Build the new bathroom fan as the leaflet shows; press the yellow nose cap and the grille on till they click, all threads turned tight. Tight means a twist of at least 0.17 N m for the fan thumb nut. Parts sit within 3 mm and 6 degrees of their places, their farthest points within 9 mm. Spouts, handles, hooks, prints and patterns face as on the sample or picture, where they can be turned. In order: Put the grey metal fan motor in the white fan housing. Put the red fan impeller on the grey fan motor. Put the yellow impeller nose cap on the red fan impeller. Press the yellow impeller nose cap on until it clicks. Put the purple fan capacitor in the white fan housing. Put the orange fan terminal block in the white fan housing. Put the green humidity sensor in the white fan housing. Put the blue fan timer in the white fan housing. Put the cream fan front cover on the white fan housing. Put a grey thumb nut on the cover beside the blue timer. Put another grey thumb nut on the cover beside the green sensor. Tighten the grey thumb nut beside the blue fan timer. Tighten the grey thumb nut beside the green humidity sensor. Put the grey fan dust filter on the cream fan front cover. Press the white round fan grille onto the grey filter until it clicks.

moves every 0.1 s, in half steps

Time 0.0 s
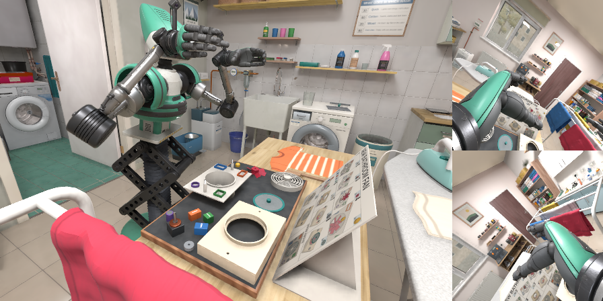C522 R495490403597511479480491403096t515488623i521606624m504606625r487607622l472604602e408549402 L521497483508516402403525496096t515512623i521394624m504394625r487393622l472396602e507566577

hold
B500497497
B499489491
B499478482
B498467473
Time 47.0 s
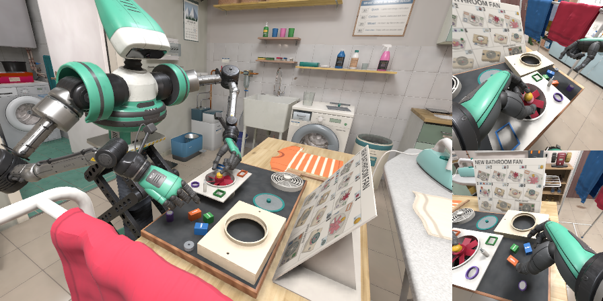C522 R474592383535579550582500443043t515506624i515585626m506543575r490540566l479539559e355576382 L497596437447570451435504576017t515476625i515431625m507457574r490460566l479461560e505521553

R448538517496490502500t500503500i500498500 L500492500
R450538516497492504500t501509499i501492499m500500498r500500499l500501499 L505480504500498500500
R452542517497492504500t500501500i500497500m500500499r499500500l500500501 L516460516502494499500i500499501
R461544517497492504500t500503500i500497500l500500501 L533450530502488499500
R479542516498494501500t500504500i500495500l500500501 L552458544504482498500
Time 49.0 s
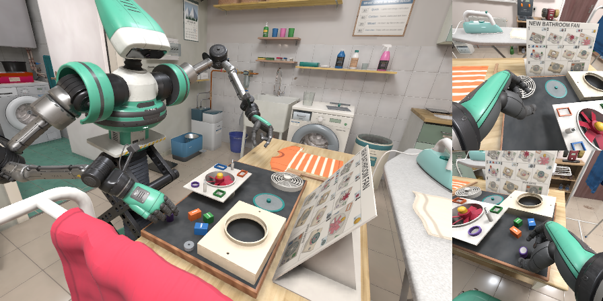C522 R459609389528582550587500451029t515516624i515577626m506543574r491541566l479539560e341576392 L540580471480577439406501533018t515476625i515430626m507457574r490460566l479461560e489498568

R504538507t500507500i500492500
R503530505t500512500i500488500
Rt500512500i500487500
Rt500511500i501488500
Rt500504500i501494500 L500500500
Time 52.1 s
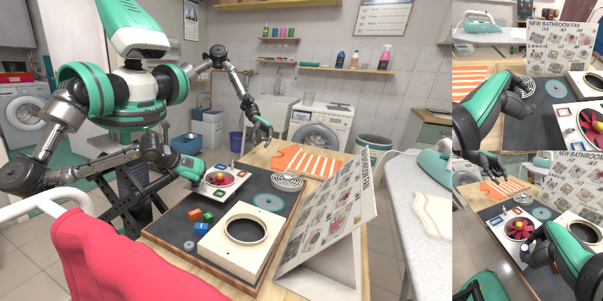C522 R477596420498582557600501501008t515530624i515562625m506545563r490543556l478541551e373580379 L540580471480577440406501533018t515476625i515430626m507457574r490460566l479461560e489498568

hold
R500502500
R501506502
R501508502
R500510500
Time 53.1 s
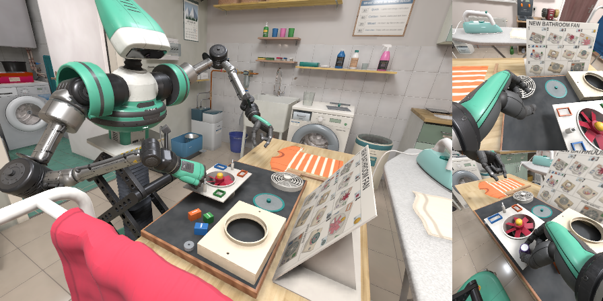C522 R477600420499582557600501501008t515530624i515562625m506545563r490543556l478541551e372581380 L540580471480577439406501533018t515476625i515430626m507457574r490460566l479461560e489498568

hold
Rt501512497i502488497 L515486531503500501500
Rt501505499i501495499 L528472562506500499500
Rt500499500i500501500 L534464577508498498500
Rt500499500 L534464577508498498500
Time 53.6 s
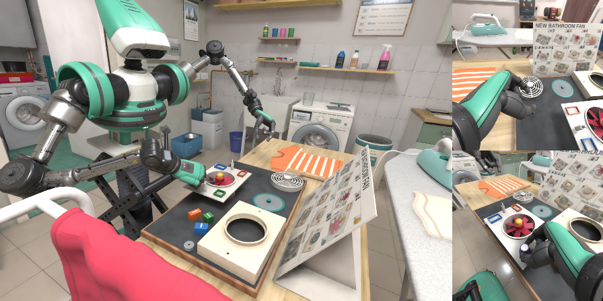C522 R477600420499582557600501501010t515529624i515563626m506545563r490543556l478541551e372581380 L545576482481579442405501532018t515476625i515430626m507457574r490460566l479461560e483492570

Rt500498500i500502500 L532468569508500498500
R500498500t500498500i500502500 L525474557
R500494500t500495500i500506500m500500501r500500501l500500501 L514486533
R499486498499498498500t500490500i500511500m500500502r500500503l500499503 L504496511502500499500
R501468493497490495500t500492500m500499507r500499503 L500500500
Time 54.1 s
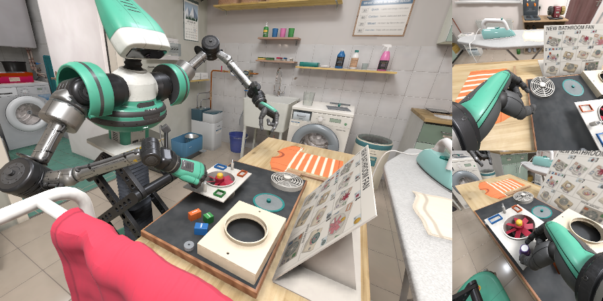C522 R477598420499582557600500502019t515523624i515570626m506545564r490542557l478541552e372580380 L550570495482582445405501532018t515476625i515430626m507457574r490460566l479461560e478488571

R501456486494478489500m500498508r500498507l501498506
R500458479490464482500m500499508l500500504
R499468478489454476500r500500504l500500503
R500478475487448473500r500500502l500500502
R500484470487448473500r500500502l501499502
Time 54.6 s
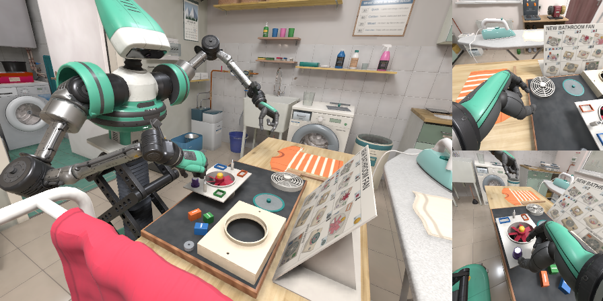C522 R477589414496587549592484536026t515518624i515576626m506543573r490541564l478540558e379578377 L550570494482582445405501532018t515476625i515430626m507457574r490460566l479461560e478487570

R500492468487448473500m500500501l500500501
R500500468487448473500l500500501
R500504468487448473500l500500501
R500508468487448473500
R499512469485448474500
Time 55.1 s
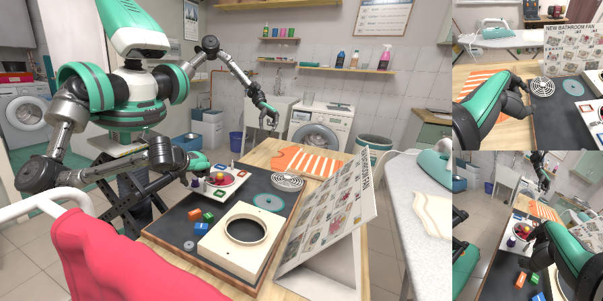C522 R477589405499593537558471576026t515518624i515576626m506543574r490541566l478539560e388577376 L550570494482582445405501532018t515476625i515430626m507457574r490460566l479461560e478487570

R499514469485448474500
R498518471487448473500
R499520473487448473500
R501524477485448474500
R501528481485448474500e526480493
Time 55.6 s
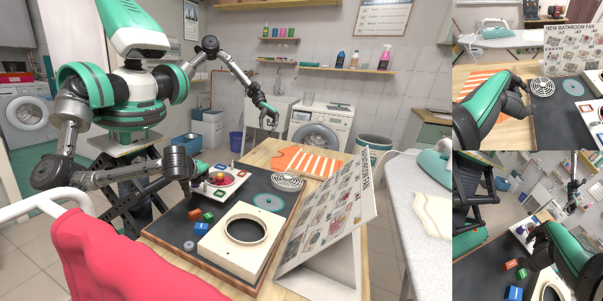C522 R477595397508596526507473596026t515518624i515576626m506543574r490541566l478539560e398575377 L550570494482582445405501532018t515476625i515430626m507457574r490460566l479461560e478487570

R501530486485448474500e516470484
R500532488487448473500e514470483
R501534493487448473500e510472485
R503536496487450473500e511482494
R502536499488454475500e510496501
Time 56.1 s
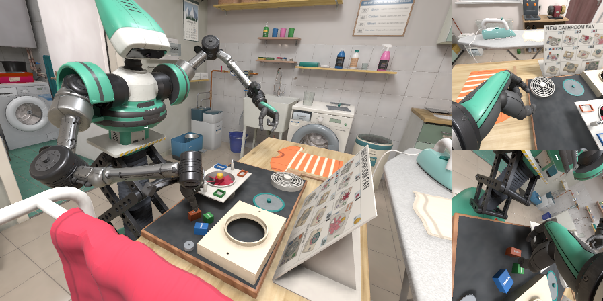C522 R478604394521595521456490589026t515518624i515576626m506543574r490541566l478539560e402568373 L550570494482582445405501532018t515476625i515430626m507457574r490460566l479461560e478487570

R502536504491460480500e507498501
R502524504493476488500e504496498
hold
hold
hold
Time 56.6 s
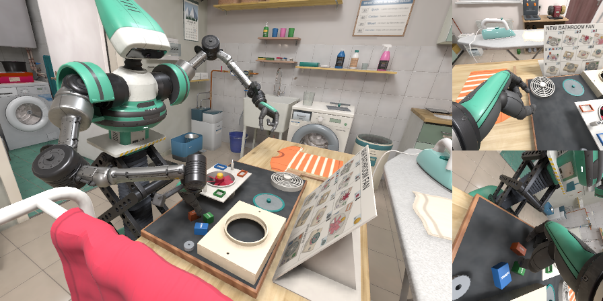C522 R479609395527594521439499579026t515518624i515576626m506543574r490541566l478539560e403568373 L550570494482582445405501532018t515476625i515430626m507457574r490460566l479461560e478487570

R501518502t500505500i500494499
R504534503500498500500t500511500i500488499
R504526503t500511500i500488500
R501508502t500511500i500489500
Rt500510500
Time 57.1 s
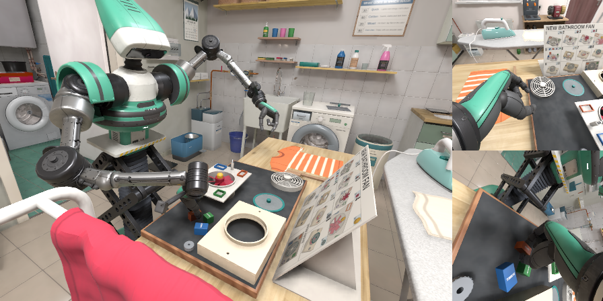C522 R479614395526594522438499579009t515529624i515564626m506543574r490541566l478539560e404569374 L550570494482582445405501532018t515476625i515430626m507457574r490460566l479461560e478487570

Rt500503499i500496499l500500499
Rt501508497i502491497m500500497r500500498l501500498
Rt502512495i503485494r500500497l501500497
Rt501513496i502486495m500500497
Rt501514496m500500497r500500497l501500497
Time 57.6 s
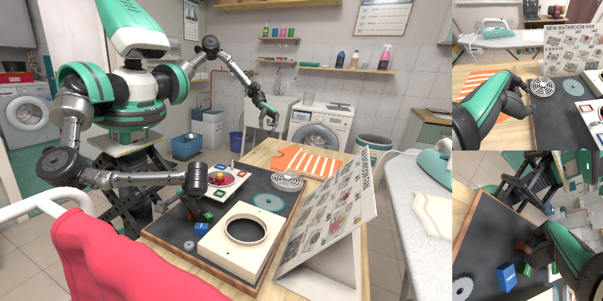C522 R479614395526594522438499579005t515531624i516560625m506543571r490541563l479539557e403569374 L550570494482582445405501532018t515476625i515430626m507457574r490460566l479461560e478487570

R500494500500502500500m500500497r500500497
R500470500500514500500m500500497l500500498
R499444503500526500500i502487496m500500497r499500497l500500498
R500434504500542500500
R502432508500554500500m500500497r500501497l500501498
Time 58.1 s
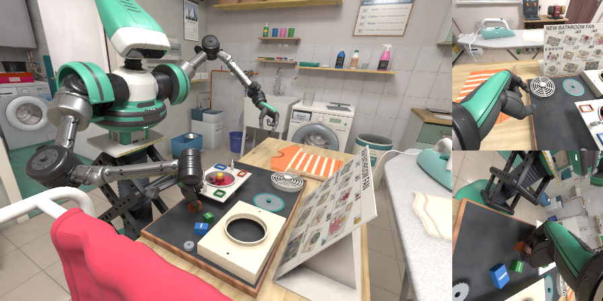C522 R480604395530594516454500589005t515532624i516561625m507544567r490540559l479539554e399568372 L550570494482582445405501532018t515476625i515430626m507457574r490460566l479461560e478487570

R505434513500558500500
R512438521502558499500t502514496m500500497r500501498l500501498
R520442528502560499500
R526448534502560499500e484486491
R530458543502560499500m500501499r500501499l500501499
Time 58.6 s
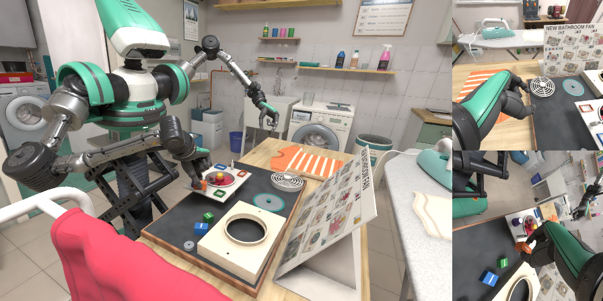C522 R484588401534594497508500600005t515532624i516561625m507544564r490541557l478541552e391565369 L550570494482582445405501532018t515476625i515430626m507457574r490460566l479461560e478487570

R535466547500560500500
R540476551500558500500
R542484555502558499500
R543492556502560499500
R543496554500560500500
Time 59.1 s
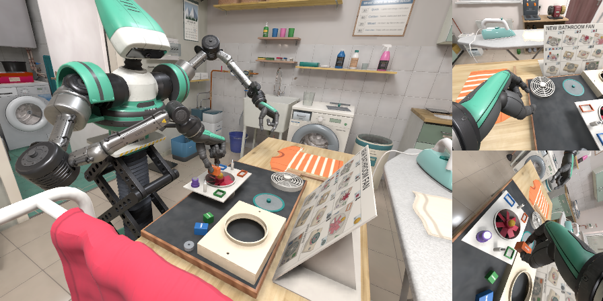C522 R495582414526594480560500580006t515532624i516561625m507545563r490542556l478541551e399566371 L550570494482582445405501532018t515476625i515430626m507457574r490460566l479461560e478487570

R546500554500560500500
R544504555500560500500
R544506555497560499500
R545506553497560499500
R545508553498560501500
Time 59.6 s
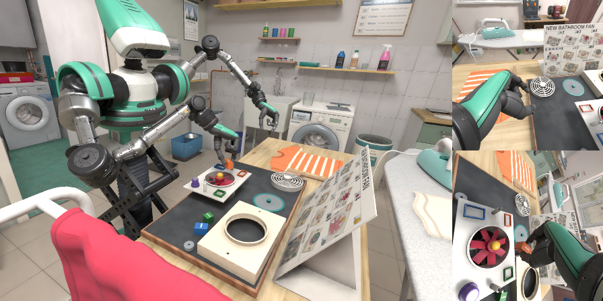C522 R506583428511594469593500536006t515532624i516561625m507545563r490542556l478541551e419569383 L550570494482582445405501532018t515476625i515430626m507457574r490460566l479461560e478487570

R545508553498562501500
R543510554497562499500
R542514552499560498500
R541524548500560500500
R536534544498558501500e554478582
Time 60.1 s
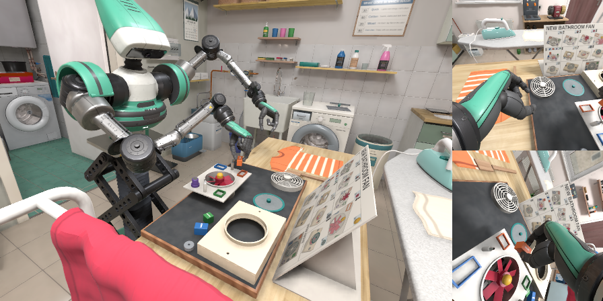C522 R517587442493595468598501480006t515532624i516561625m507545563r490542556l478541551e439568406 L550570494482582445405501532018t515476625i515430626m507457574r490460566l479461560e478487570

R525548529498552501500e542470559
R515552515498542501500e526476538
R505534504500524500500e513488520
R500512500
R500500500500502500500
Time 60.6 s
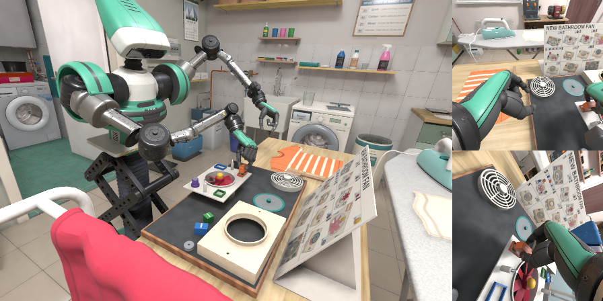C522 R521596446482594471587501451006t515532624i516561625m507545563r490542556l478541551e446564415 L550570494482582445405501532018t515476625i515430626m507457574r490460566l479461560e478487570

hold
hold
hold
R497504499
R496508502499498498500e501496493
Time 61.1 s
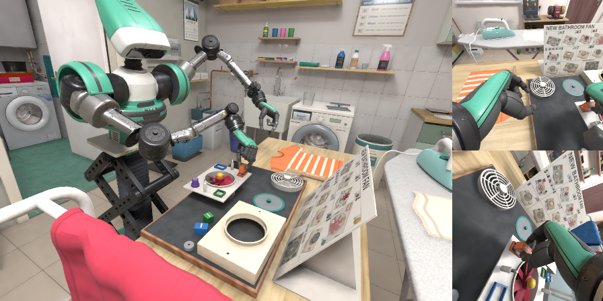C522 R521597446482594471587501450006t515532624i516561625m507545563r490542556l478541551e446564415 L550570494482582445405501532018t515476625i515430626m507457574r490460566l479461560e478487570

R496510502e502492492
R498510501500500500500e502492495
R500512500e501494497
R500512500e503494496
R500510500e503496496
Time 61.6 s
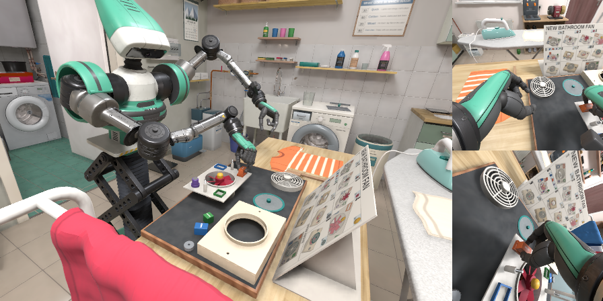C522 R520600447482594471587501451006t515532624i515561625m507545563r490542556l478541551e446562414 L550570494482582445405501532018t515476625i515430626m507457574r490460566l479461560e478487570

hold
hold
hold
Rt501508498i501491498r500501500
Rt500501500i500499500r500501500e503494496
Rt500499500i500501500r500499500
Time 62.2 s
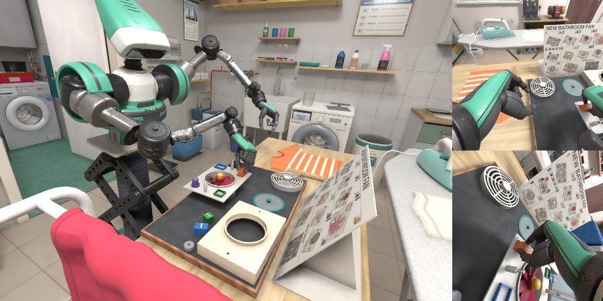C522 R520600447483594471587501451007t515531624i515562626m507545563r490543556l478541551e446561413 L550570494482582445405501532018t515476625i515430626m507457574r490460566l479461560e478487570

Rt500499500i500501500r500499500
Rt500498500i500502500
Rt500498500i500502500
Rt501492500i500508500m500500502r500499502l500499501
Rt501487500i500513500m500497504r500499503l500499503
Rt500488500i500513500m500499507r500499507l501498506
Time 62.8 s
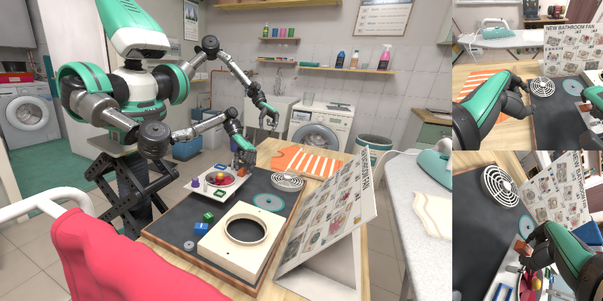C522 R520600447482594471587501451022t515521624i515573626m507543566r491541558l478540553e446561413 L550570494482582445405501532018t515476625i515430626m507457574r490460566l479461560e478487570

Rm500500506
Rm499501506
Rm499500505r500500502l500500502
Rr500500502l500500502
hold
Rr499500502l500500502
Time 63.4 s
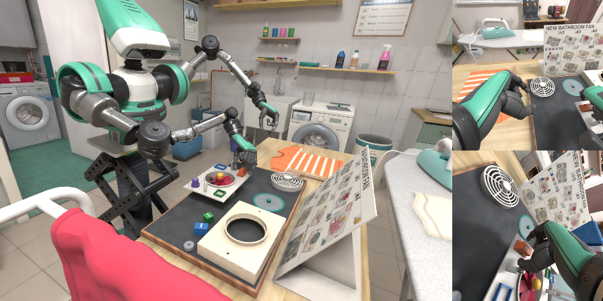C522 R520600447482594471587501451030t515515624i515578625m506543574r491540565l479539558e446561413 L550570494482582445405501532018t515476625i515430626m507457574r490460566l479461560e478487570

Re503488496
hold
Re504486495
R497498499
R499490498e506482494
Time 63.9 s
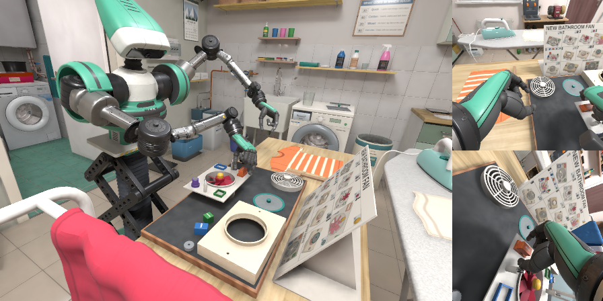C522 R520600447483594470587501451030t515515624i515578625m506543574r490540566l478539560e447558412 L550570494482582445405501532018t515476625i515430626m507457574r490460566l479461560e478487570

R498478496e508472489
R492456490503504496500e504460475
R482444471508508493500e493468454
R466454439513512491500e467490424
R450474413517514489500e447500404
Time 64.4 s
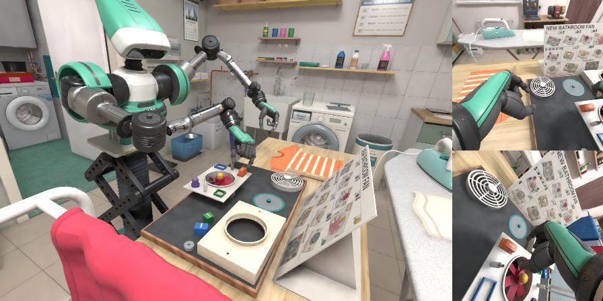C522 R517590440486596476584499446030t515515624i515578625m506543574r490540566l478539560e445551401 L550570495482582445405501532018t515476625i515430626m507457574r490460566l479461560e478487570

R445484405516514487500e434492397
R445486405516514487500e424494405
R445486405517514489500e414502415
R446490406517516489500e409506427
R446496406516516487500e400506434
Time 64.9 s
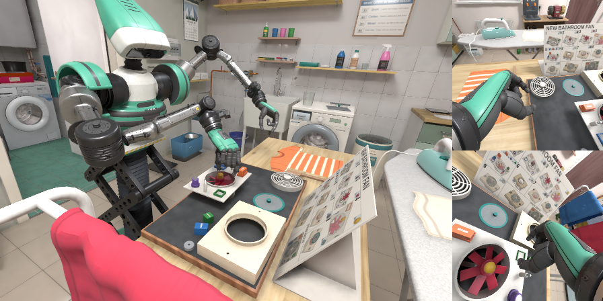C522 R502586415497600492576498435030t515515624i515578625m506543574r490540566l478539560e423551376 L550570494482582445405501532018t515476625i515430626m507457574r490460566l479461560e478487570

R446506406516514487500e393506443
R447522408516514487500e388512455
R453544419517516489500e394518470
R468568438516516487500 L500498500
R480582461514514488500
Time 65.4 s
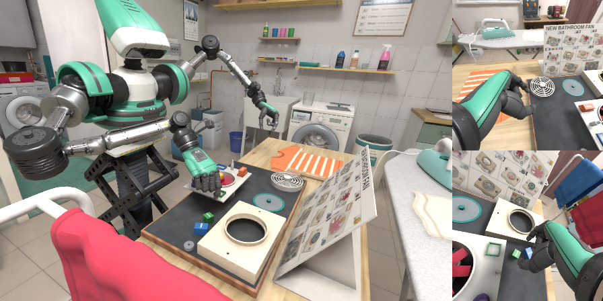C522 R490595393510599507566499425030t515515624i515578625m506543574r490540566l478539560e395555365 L550570494482582445405501532018t515476625i515430626m507457574r490460566l479461560e478487570

R493584483512512489500
R501568497510508492500
R501536502
hold
R500498500
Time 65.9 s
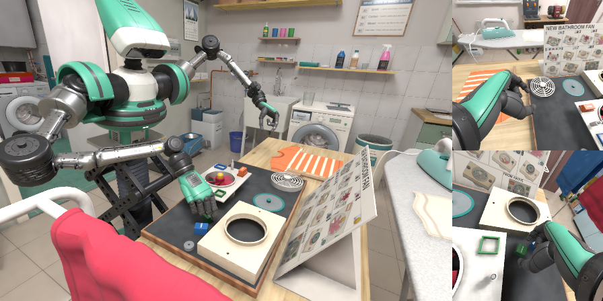C522 R490609391515598513561501421030t515515624i515578625m506543574r490540566l478539560e390559366 L550570494482582445405501532018t515476625i515430626m507457574r490460566l479461560e478487570

hold
hold
R504518503t500502500i499498500
R506532503499500498500t500507500i499493500
R504524503t500512500i500488500
R501508502t500511500i500487500
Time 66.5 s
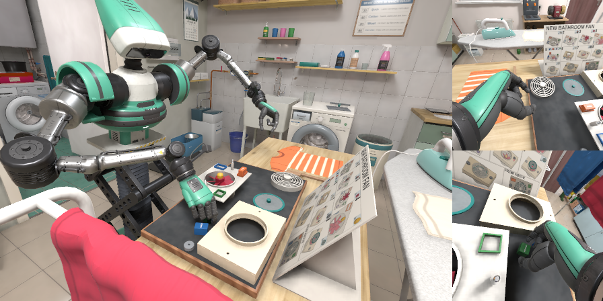C522 R491614391516598512561500421021t515521624i515573626m506543574r490540566l478539560e390561367 L550570494482582445405501532018t515476625i515430626m507457574r490460566l479461560e478487570

Rt500510500i501488500
Rt500508500i500494500
Rt500499500
Rt501504498i501492497m500501499r500500499l501500499
Rt501510496i502486495m500500497r500500497l501500497
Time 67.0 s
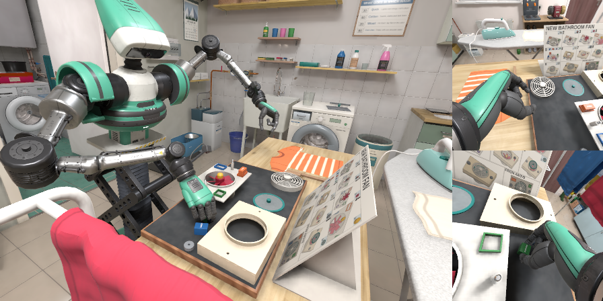C522 R491614391516598512561500421011t515527624i515563625m506543574r490540566l479539559e390562367 L550570494482582445405501532018t515476625i515430626m507457574r490460566l479461560e478487570

Rt502515495i503484494
R500496500500498500500i502486496m500500497r500500497
R500476500500488500500t501516496m500500497r500500497l501500497
R502458499500474500500m500500497
R502458499500460500500m500500497r500500497e480464484
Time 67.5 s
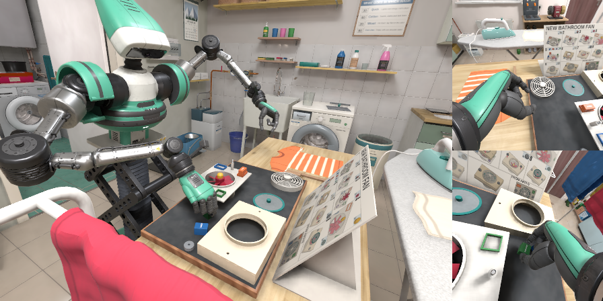C522 R491608391514598514571500430010t515528624i515563625m506543569r490540561l479539555e389559366 L550570494482582445405501532018t515476625i515430626m507457574r490460566l479461560e478487570

R501464502500450500500m500500497r500501497l500500498
R503466505500444500500
R506466506500442500500t502514496m500500497r500501497l500501498
R507470508500442500500
R508470510500444500500m500500497r500501498
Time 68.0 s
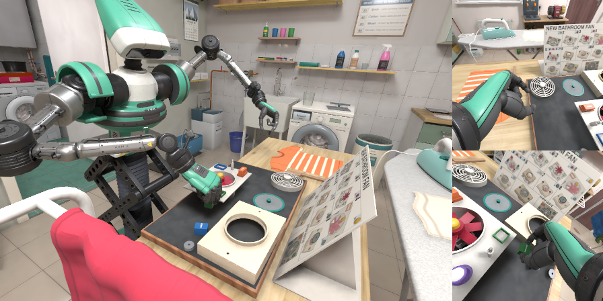C522 R492600393505598519597500475010t515528624i515563625m506544565r490541557l479540552e384551363 L550570494482582445405501532018t515476625i515430626m507457574r490460566l479461560e478487570

R509472513500444500500m500501498l500501499
R511474519502442499500
R512478521503442501500
R513482523501444502500m500501499r500501499l500501499
R515486526500442500500
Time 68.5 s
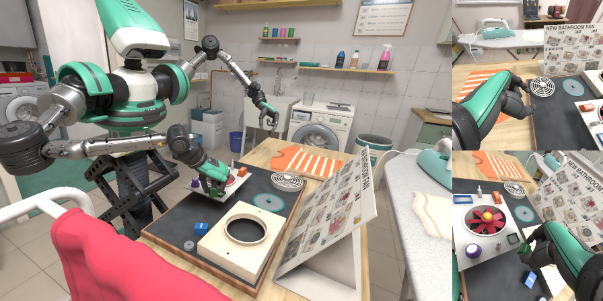C522 R495594399494598520596501528011t515528624i515563625m506545563r490542556l478542551e391551363 L550570494482582445405501532018t515476625i515430626m507457574r490460566l479461560e478487570

R514488529500442500500
R514490529500444500500e558502514
R515492528500444500500
R515496528500442500500
R514500529500444500500
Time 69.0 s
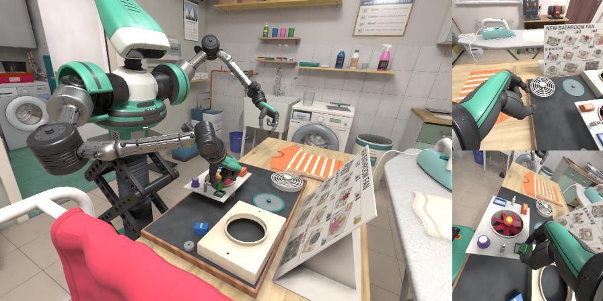C522 R498592406484598515568500573011t515528624i515563625m506545562r490543556l478542551e408552368 L550570494482582445405501532018t515476625i515430626m507457574r490460566l479461560e478487570

R510514522499452498500
R508526514499460498500
R503520505500476500500
R501506502
hold
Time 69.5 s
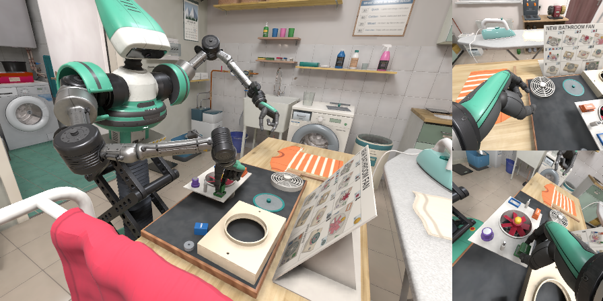C522 R500596409481598511548500588011t515528624i515563625m506545562r490543556l478542551e417554373 L550570494482582445405501532018t515476625i515430626m507457574r490460566l479461560e478487570

hold
R498502501
R498508501502500499500
R500510500
R500510500
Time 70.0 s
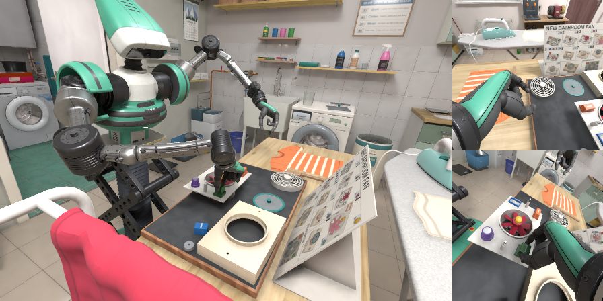C522 R500597409482598511548499588011t515528624i515563625m506545562r490543556l478542551e417555373 L550570494482582445405501532018t515476625i515430626m507457574r490460566l479461560e478487570

R498512501
R498512501
R500510500
R500506500
R500502500
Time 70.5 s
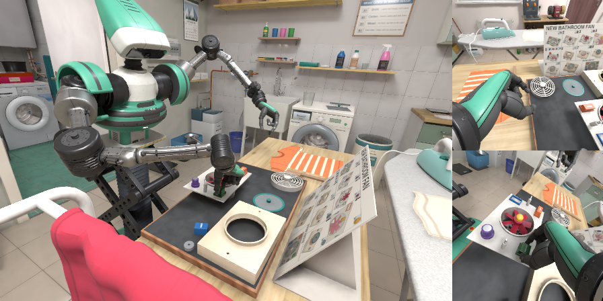C522 R499600409482598511548499588011t515528624i515563625m506545562r490543556l478542551e417556374 L550570494482582445405501532018t515476625i515430626m507457574r490460566l479461560e478487570

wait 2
Rt500509498i501491497
Rt500501500i500498500
Rt500499500i500501500
Rt500499500i500502500
Rt500498500i500502500
Rt500498500i500502500
Rt500493500i500509500m500499503r500499502l500499502
Rt500488500i500513500m500500504r500499504l500499503
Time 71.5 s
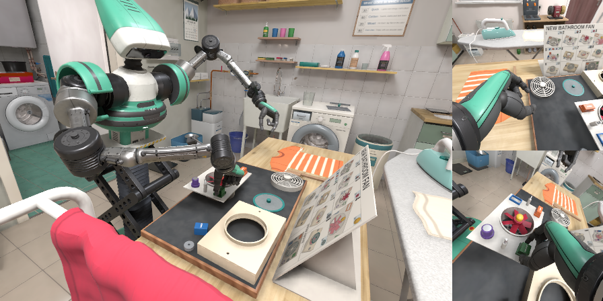C522 R499600409482598511548499588020t515522624i515570626m506545564r490542557l478541552e417556374 L550570494482582445405501532018t515476625i515430626m507457574r490460566l479461560e478487570

Rt500491500m500500506r500497505l501498506
Rm500500506r500499506l500499504
Rm500500506
Rm500499505r500501503l500500502
Rm500499504r500500502
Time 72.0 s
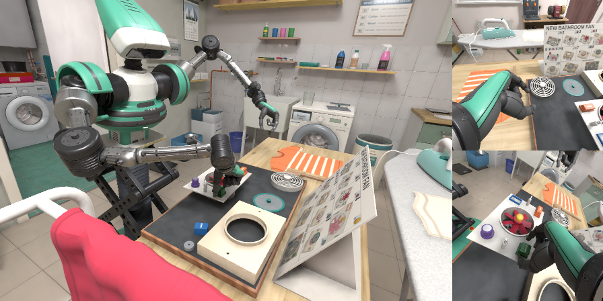C522 R499600409482598511548499588031t515515624i515579626m506544573r490541564l478540557e417556374 L550570494482582445405501532018t515476625i515430626m507457574r490460566l479461560e478487570

Rr500500502
Rl500500501
R500498500r500500501l500500501
R500496500
R500492500l501499501
R500482500500504500500l501499501
R501464497500514500500
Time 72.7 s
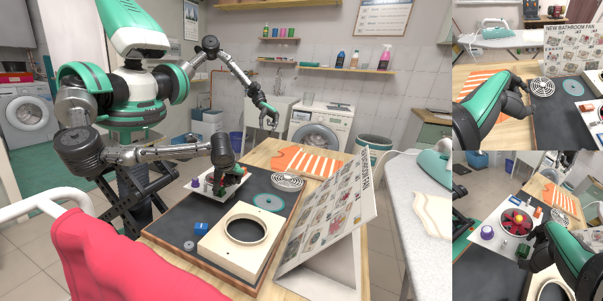C522 R500598409482598512549499587031t515515624i515579626m506544574r490540566l479539559e417555373 L550570494482582445405501532018t515476625i515430626m507457574r490460566l479461560e478487570

R500456491499528498500e474478478
R496466484496542497500
R491478480496554497500
R488488475498558496500
R487498473496558497500
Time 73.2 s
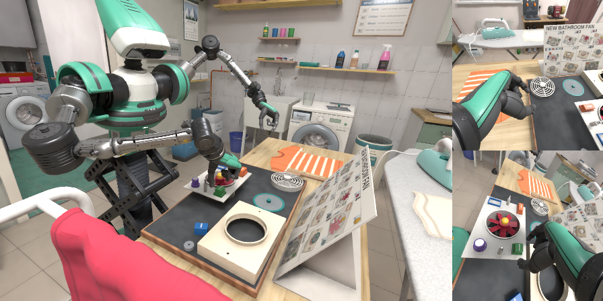C522 R499590405489598515580500560031t515515624i515579626m506544574r490540566l479539559e404551366 L550570494482582445405501532018t515476625i515430626m507457574r490460566l479461560e478487570

R487504473496558497500
R486508475496558497500
R486510475495558498500
R486510475496558500500
R486512475496558500500
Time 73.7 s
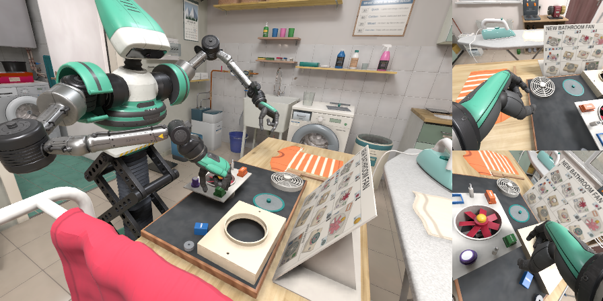C522 R495592397499599513600500510031t515515624i515579626m506544574r490540566l479539559e391549363 L550570494482582445405501532018t515476625i515430626m507457574r490460566l479461560e478487570

R486514475496558500500e483494498
R487514477496558502500e493498499
R490512478496558502500e503504501
R488516479495558503500
R490514478495558503500
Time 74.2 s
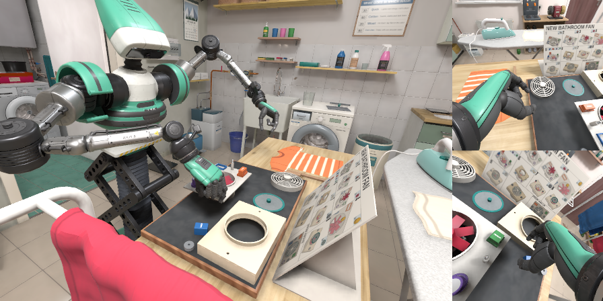C522 R492596391503600508590501457031t515515624i515579626m506544574r490540566l479539559e389550363 L550570494482582445405501532018t515476625i515430626m507457574r490460566l479461560e478487570

R490514478495558503500
R487514477495558503500
R487516477497558504500
R490516478497558504500
R491516480497558506500e542512513
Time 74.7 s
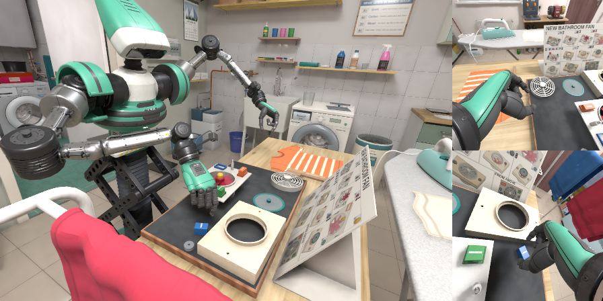C522 R489601384504600503554500416031t515515624i515579626m506544574r490540566l479539559e397554365 L550570494482582445405501532018t515476625i515430626m507457574r490460566l479461560e478487570

R491518480497558506500e543512515
R492520482498558505500e542516518
R492524486498554505500
R494528489500550504500
R497528495500538504500
